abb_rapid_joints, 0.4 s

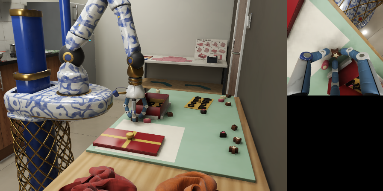R joints -16 25 -18 138 21 20 -123, 367 -7 34, 0 0 -100, -20 98 0, 34, tips 0 -25 147, 22 13 147, -22 13 147. Torso joints 505. Base. Camera 672 -929 424, -27 92 -29, 96 28 2
MoveAbsJ [-15.7,24.6,-18.3,137.6,21.3,20.3,-122.8], vmax, fine, tool0;
g_MoveTo 34.4;
Set_thumb [0.0,-25.1,146.7];
Set_index [21.7,12.8,146.7];
Set_middle [-21.9,12.6,146.6];
Set_torso [505.3];
Set_base [0.0,0.0,0.0];

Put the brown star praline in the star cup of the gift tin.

MoveAbsJ [-15.0,25.2,-17.7,137.6,21.8,19.6,-123.3], vmax, fine, tool0;
g_MoveTo 28.9;
Set_thumb [0.0,-20.1,146.7];
Set_index [17.8,9.8,146.7];
Set_middle [-17.9,9.7,146.6];
